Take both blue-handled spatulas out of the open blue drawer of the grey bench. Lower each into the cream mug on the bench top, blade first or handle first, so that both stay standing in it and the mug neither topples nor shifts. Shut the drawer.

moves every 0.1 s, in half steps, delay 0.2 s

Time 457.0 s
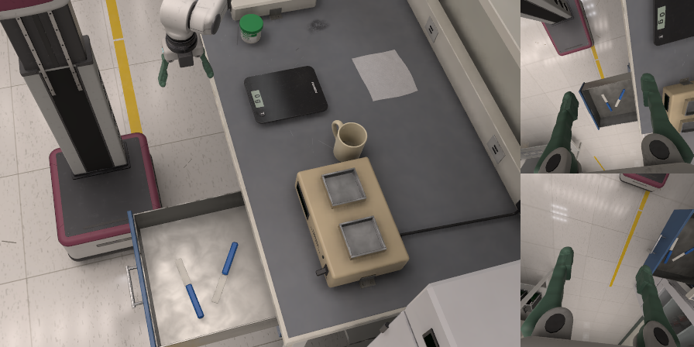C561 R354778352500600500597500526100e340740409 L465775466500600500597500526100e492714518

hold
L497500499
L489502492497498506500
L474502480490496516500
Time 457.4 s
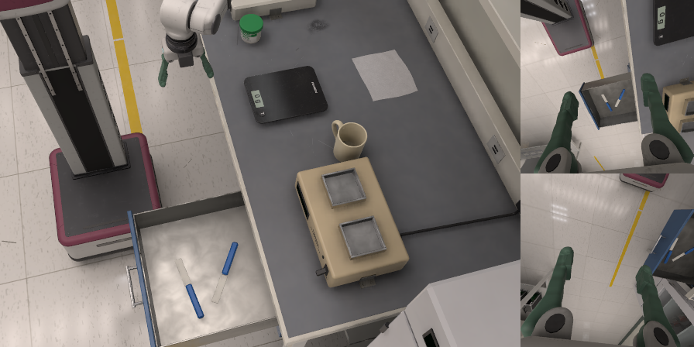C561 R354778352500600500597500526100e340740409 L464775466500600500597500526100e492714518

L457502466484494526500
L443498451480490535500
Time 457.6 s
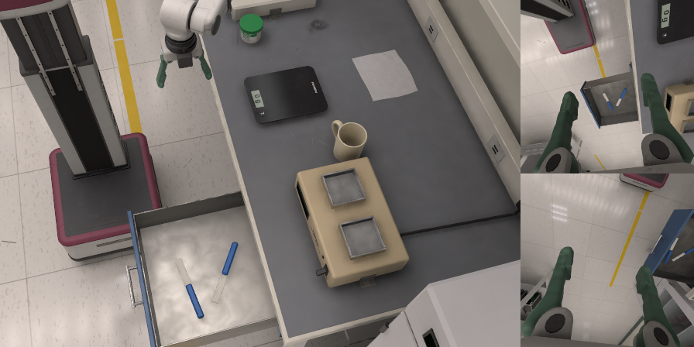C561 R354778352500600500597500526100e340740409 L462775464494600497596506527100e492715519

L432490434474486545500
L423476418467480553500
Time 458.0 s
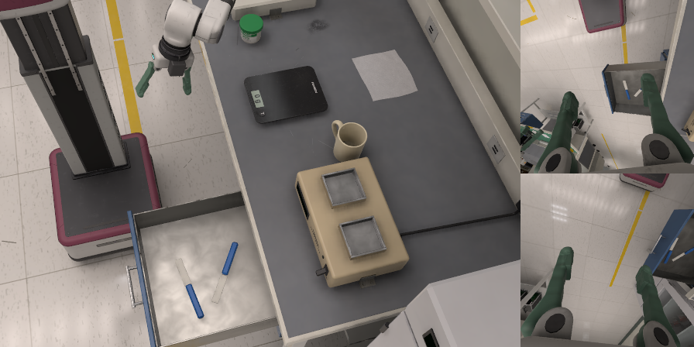C561 R354778352500600500597500526100e340740409 L447773450464590476585542533100e489727519

L454422382453462574500
L482406376452452580500
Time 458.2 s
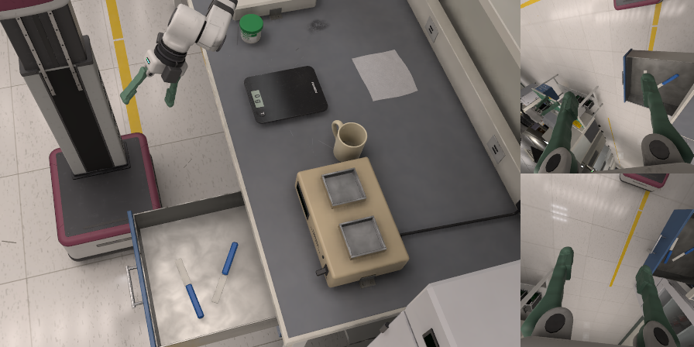C561 R354778352500600500597500526100e340740409 L440767439447574459567567533100e485735518

L519400377453442583500
L561406384459434585500
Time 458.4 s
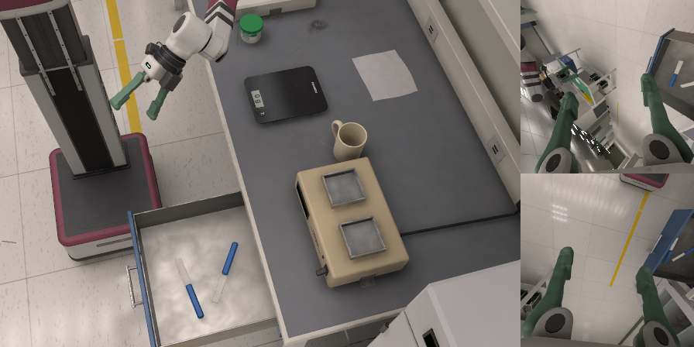C561 R354778352500600500597500526100e340740409 L437756425437547438538588528100e480744517

L598428399466428590500
L627466415474422593500
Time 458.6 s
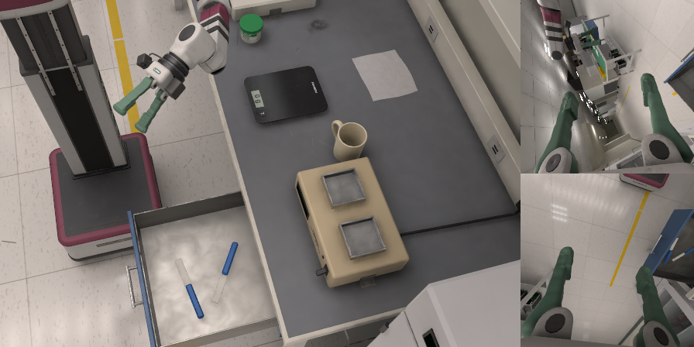C561 R354778352500600500597500526100e340740409 L443746412444517419502598519100e473752514

L649510426486418593500
L659552428497420590500
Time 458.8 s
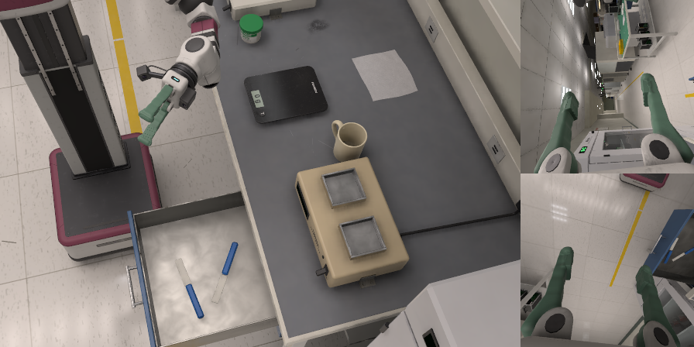C561 R354778352500600500597500526100e340740409 L457741403468492406464593505100e464761511

L651586425509424581500
L622612427519432576500
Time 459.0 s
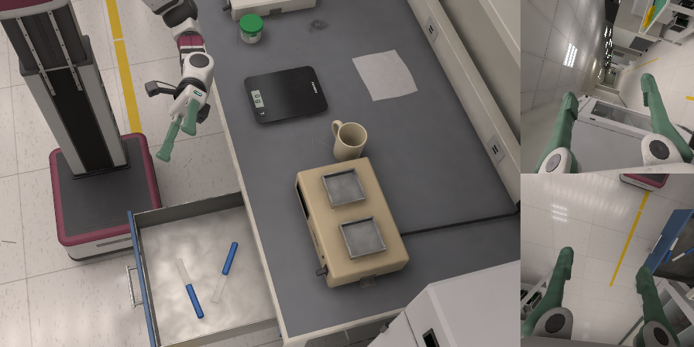C561 R354777352500600500597500526100e340740409 L474746395500485401436576489100e455767504

L578632434527442574500
L536644443531452572500
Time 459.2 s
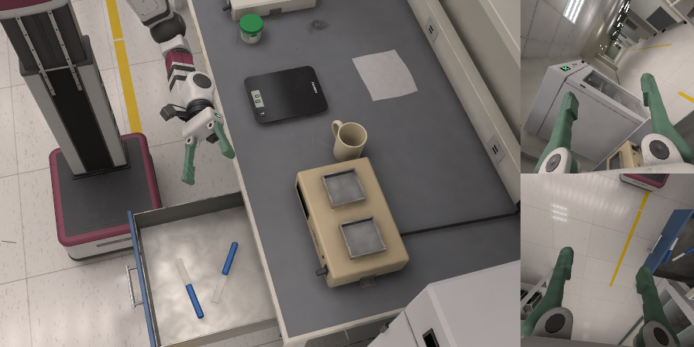C561 R354778352500600500597500526100e340740409 L488758387528496404421556475100e450769494

L491650453537464566500
L458640463539472561500
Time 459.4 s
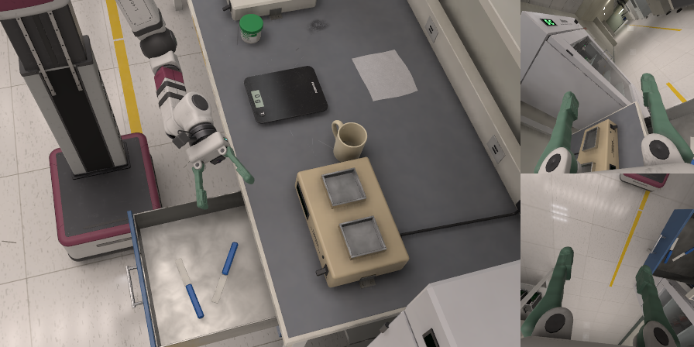C561 R354778352500600500597500526100e340740409 L493773380542516411414537465100e444770484

L432624470540482556500
L419602479539488548500
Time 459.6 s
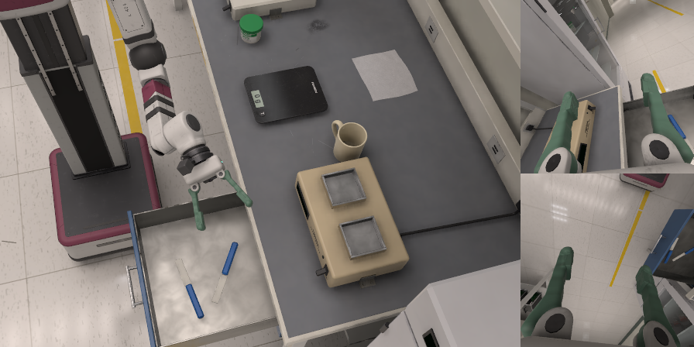C561 R354778352500600500597500526100e340740409 L488789376545538419411522460100e438769475

L416582486535494540500
L421564492530498532500
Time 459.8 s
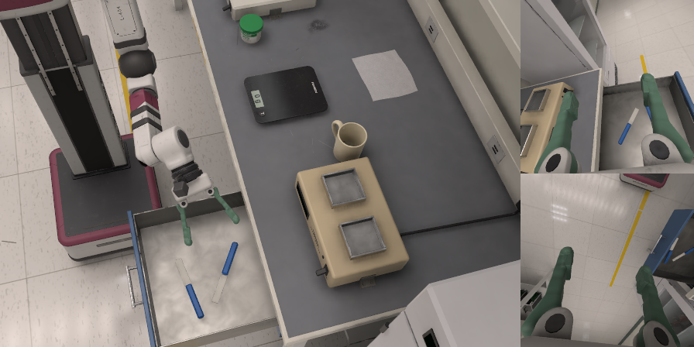C561 R354778352500600500597500526100e340740409 L479800373540557428410511458100e434767468

L436544498524500524500
L453528500516500517500
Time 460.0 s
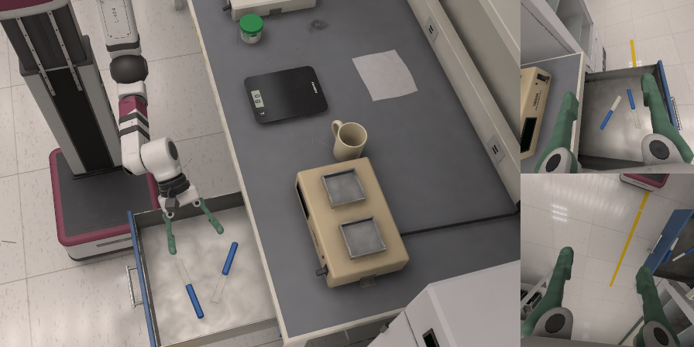C561 R354778352500600500597500526100e340740409 L471808372533569436409504458100e430765464

L473514501509500509500
L491504500505500504500
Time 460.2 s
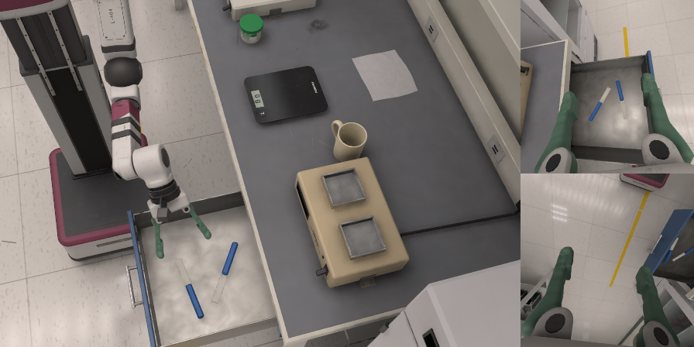C561 R354778352500600500597500526100e340740409 L465811372528575440409501458100e429764461

L500500500
hold
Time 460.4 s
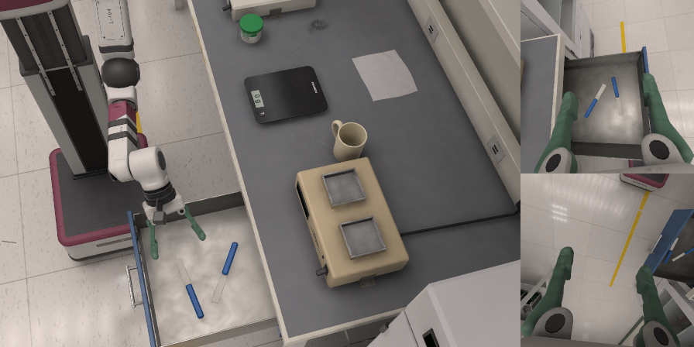C561 R354778352500600500597500526100e340740409 L463812372527577442409500458100e428764461

hold
R498502501 L501502502
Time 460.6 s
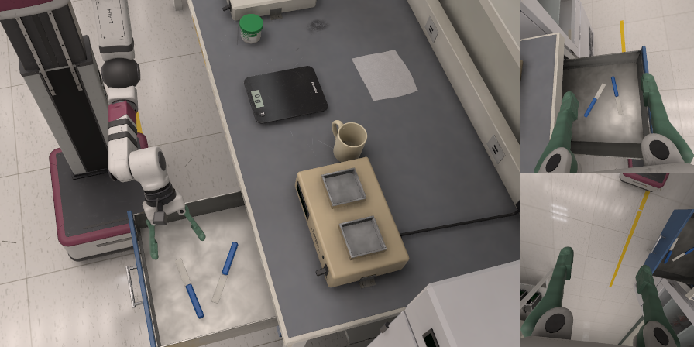C561 R354778352500600500597500526100e340740409 L464812372527577442409500458100e428764460

R498510501e500510500 L501510502e501510502
R500520500e500522500 L500520500e501522502
R500530500e500532500 L500530500e500534500
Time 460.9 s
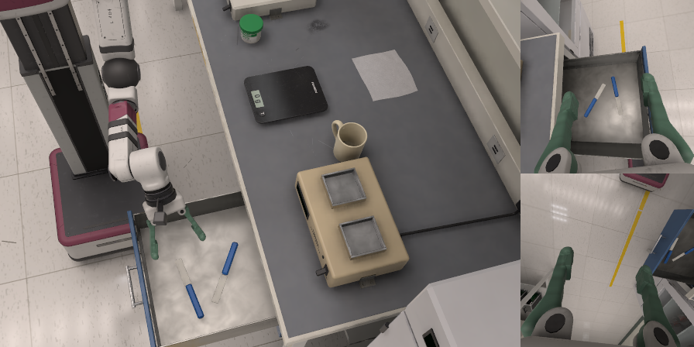C561 R354778352500600500597500526100e340740409 L464812372527577442409500459100e428765461

R502538499e500538500 L499538498e500540500
R500548500e501544502 L500548500e500542500
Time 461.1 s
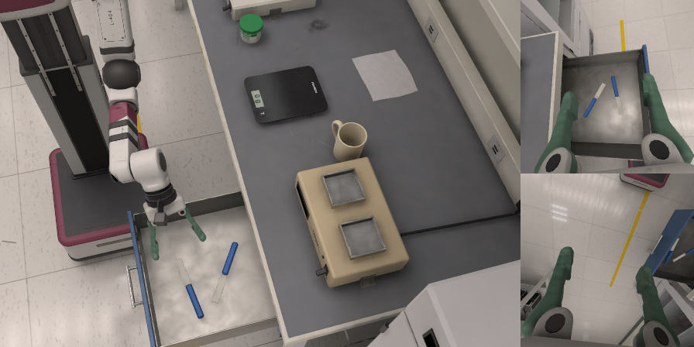C561 R354781352500600500597500526100e340744409 L464815372527577442409500458100e428768461

R500552500e501544502 L500552500e500542500
R500548500e501544502 L500548500e502542499
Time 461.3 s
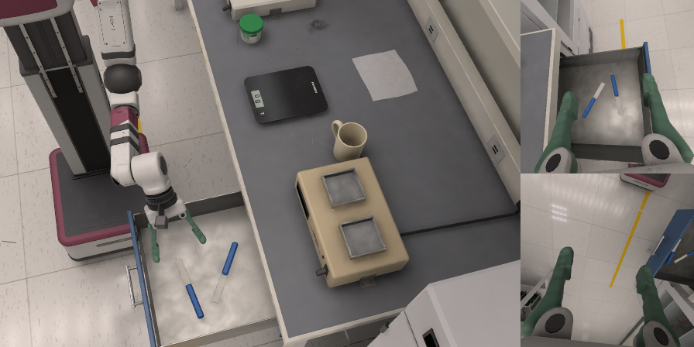C561 R354786352500600500597500526100e340749409 L464820372527577442409500458100e428773461

R500542500e500544500 L500542500e500542500
R500540500e500542500 L500540500e501542502
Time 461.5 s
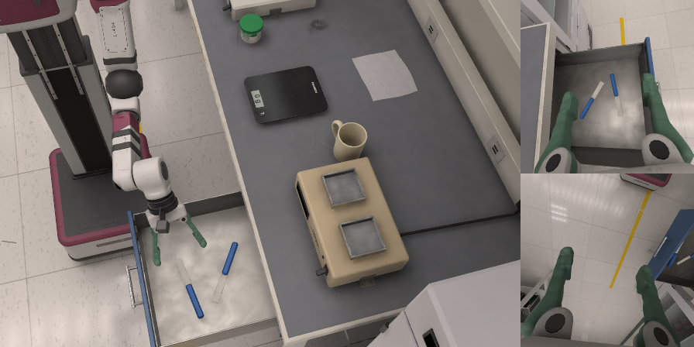C561 R354792352500600500597500526100e340754410 L464826372527577442409500458100e428777460

R500540500e500542500 L500540500e501542502
R500542500e500542500 L500542500e501542502
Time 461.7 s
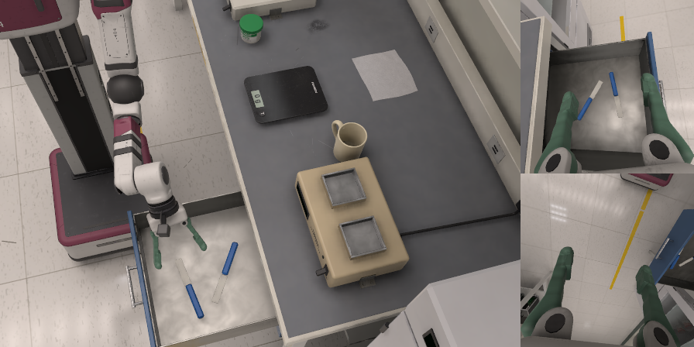C561 R354796352500600500597500526100e340758410 L464831372527577442409500458100e428782460

R498542501e500542500 L500542500e501542502
R498542501e500542500 L500542500e500542500
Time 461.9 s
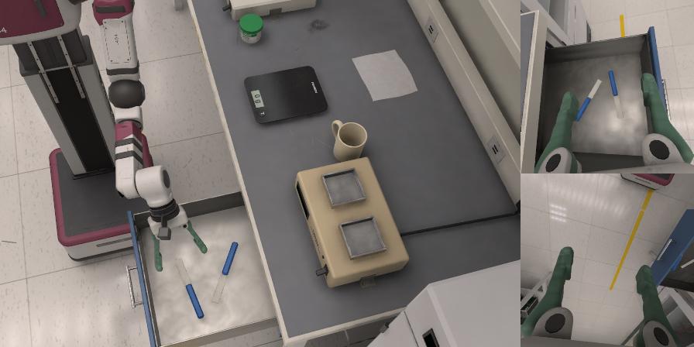C561 R354801352500600500597500526100e340763410 L464835372527577442409500458100e428787460

R500542500e500542500 L500542500e500542500
R501542502e500542500 L500542500e501542502
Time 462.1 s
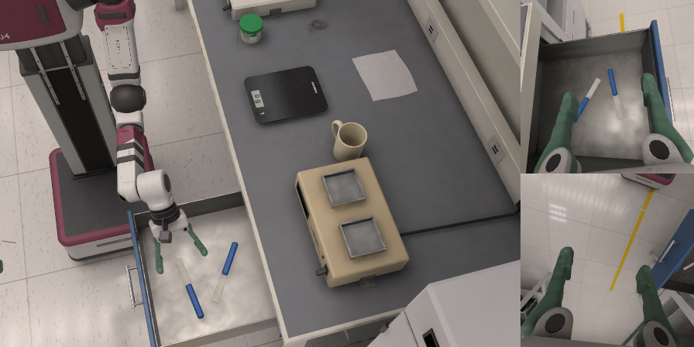C561 R354806352500600500597500526100e340768410 L464840372527577442409500458100e428792460

R501542502e500542500 L500542500e501542502
R500540500e500542500 L501540502e501542502
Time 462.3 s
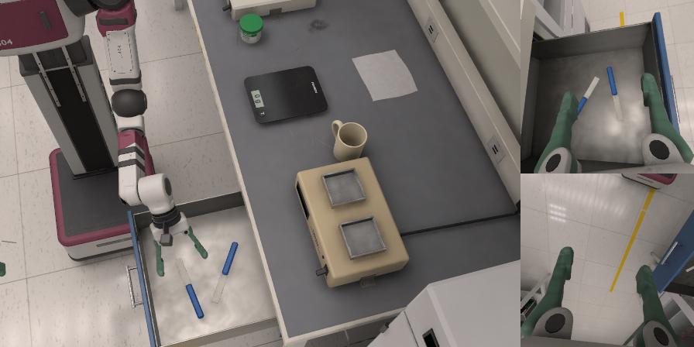C561 R354811352500600500597500526100e340772410 L464845372527577442409500458100e428796460

R500540500e500540500 L501540502e501542502
R500540500e500540500 L500540500e500542500
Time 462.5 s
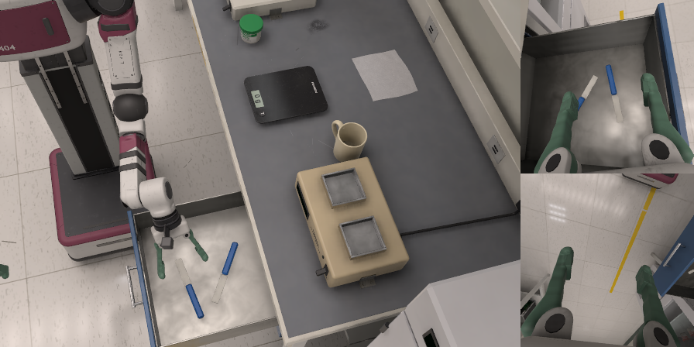C561 R354815352500600500597500526100e340777410 L464850372527577442409500459100e428801460

R500542500e500542500 L500540500e500542500
R500540500e500542500 L500540500e500542500
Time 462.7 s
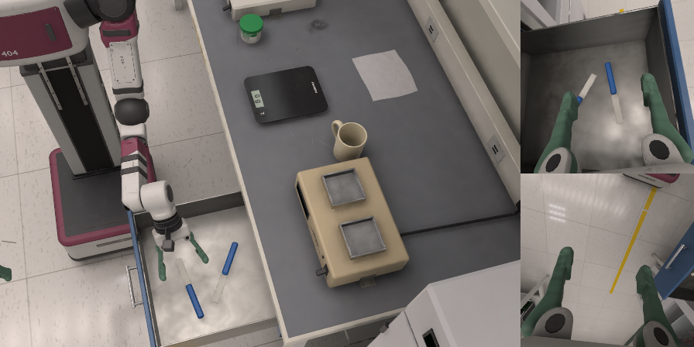C561 R354820352500600500597500526100e340782410 L464854372527577442409500458100e428805460

R500538500e500540500 L498540501e498542501
R500532500e499538498 L498532501e499542503
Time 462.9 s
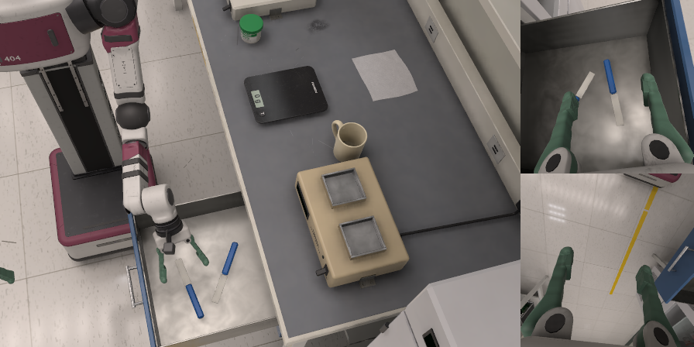C561 R354824352500600500597500526100e340786410 L464859372527577442409500458100e428810460

R500522500e499532498 L500522500e499536503
R498512501 L500512500e500520500
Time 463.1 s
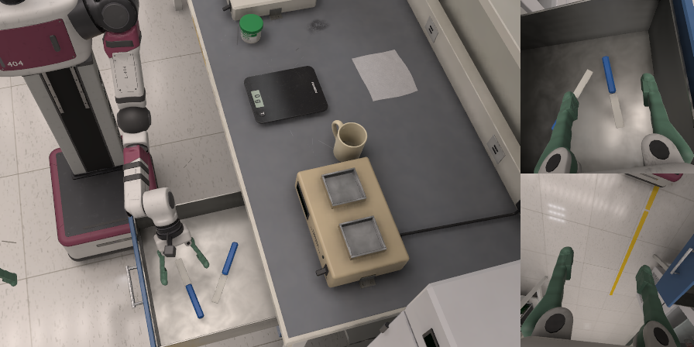C561 R354829352500600500597500526100e340791409 L464863372527577442409500458100e428815461

hold
hold
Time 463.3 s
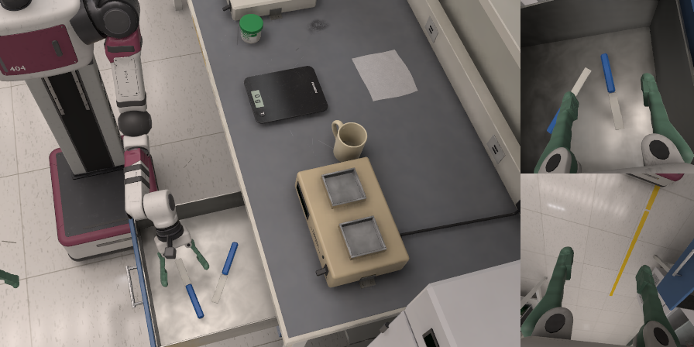C561 R354831352500600500597500526100e340793409 L464865372527577442409500459100e428818461

R501500502
hold
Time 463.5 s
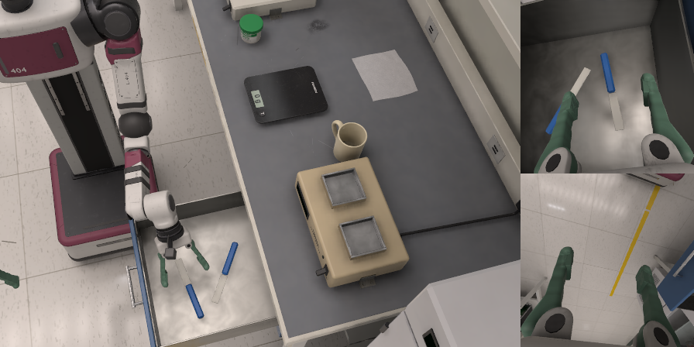C561 R354831352500600500597500526100e340793409 L464865372527577442409500459100e428817461

hold
L503524492500500500460
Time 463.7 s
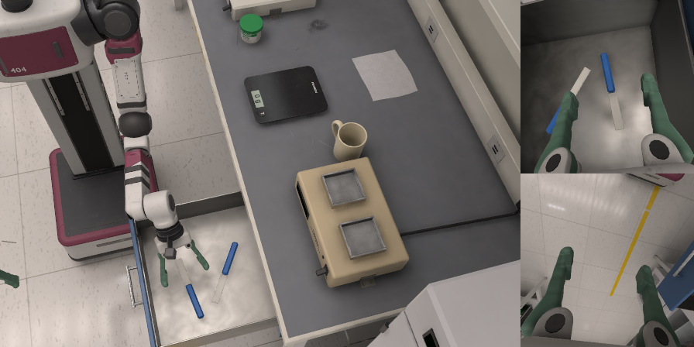C561 R354831352500600500597500526100e340793409 L464865372527577442409500458100e428817461

L506546486500500500460
L507554483500500500460
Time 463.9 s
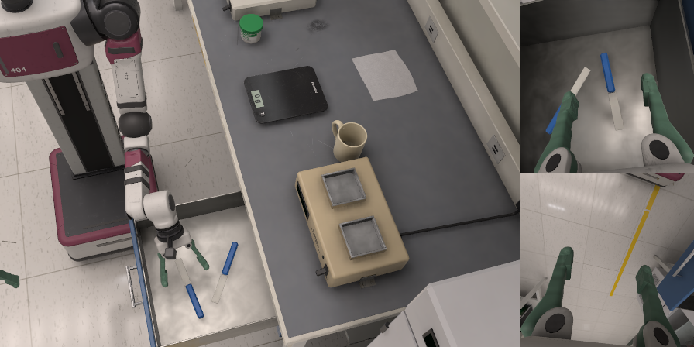C561 R354831352500600500597500526100e340793409 L464866371527577442409500458100e429817460

L507552483
L507540487
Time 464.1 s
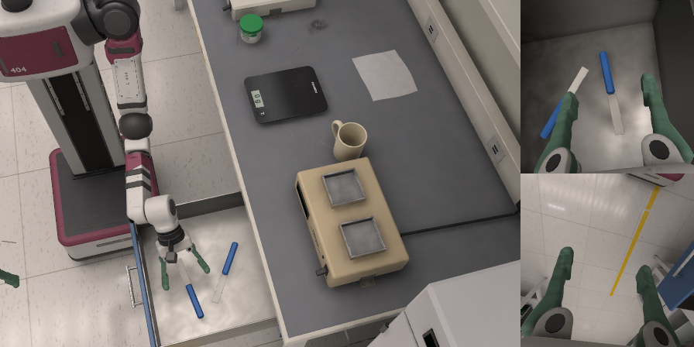C561 R354831352500600500597500526100e340793409 L465871370527577442409500458100e430814456

L505528493500500500460
L501514497498500501460
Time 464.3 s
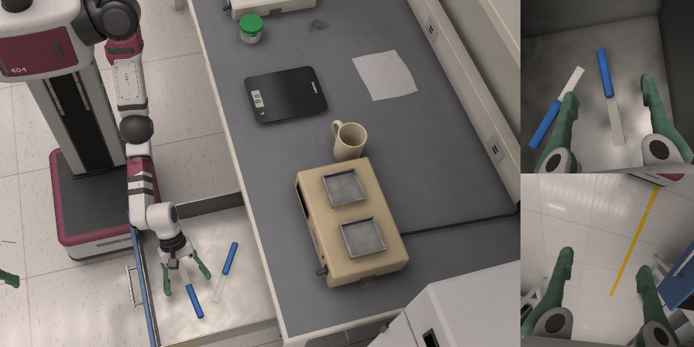C561 R354831352500600500597500526100e340793409 L465877368527577442409500458093e431811452

L500504500498502501466
hold
